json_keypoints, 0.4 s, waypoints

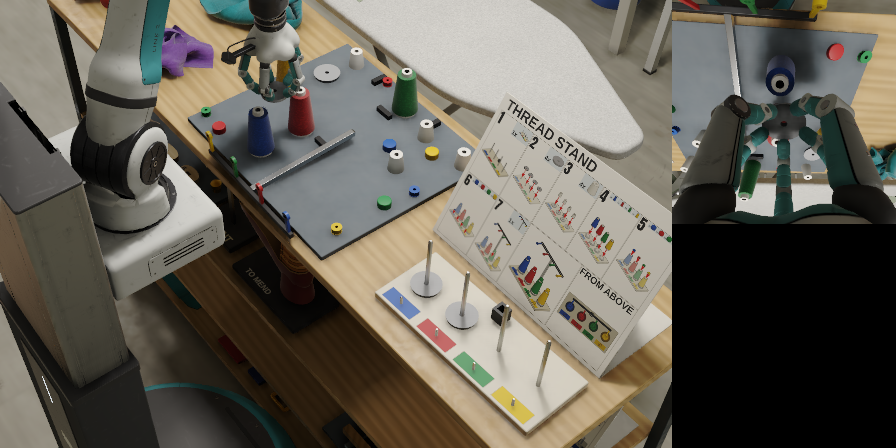R 479 216 991, 0 0 -100, 78 62 0, 41, tips 0 -27 145, 27 -12 146, 16 23 146, -18 24 146, -28 -8 146. Base. Camera -341 -1071 2259, 41 54 -74, 80 -60 0
{"arm": {"points": [478.8, 215.1, 1110.8, 455.1, 196.7, 990.7, 502.7, 234.3, 990.8], "thumb": [0.0, -26.7, 145.4], "index": [26.9, -12.0, 145.8], "middle": [16.0, 23.3, 145.7], "ring": [-18.0, 24.1, 146.2], "little": [-27.6, -7.9, 145.8]}, "base": [0.0, 0.0, 0.000]}

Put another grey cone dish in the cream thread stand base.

{"arm": {"points": [477.5, 111.7, 1131.0, 459.3, 97.0, 1011.1, 495.5, 125.6, 1010.9], "thumb": [0.0, -13.7, 139.5], "index": [7.9, -2.0, 135.8], "middle": [4.1, 6.3, 135.7], "ring": [-4.1, 6.1, 135.2], "little": [-7.7, -2.9, 135.8]}, "base": [-0.1, -0.1, 0.000]}
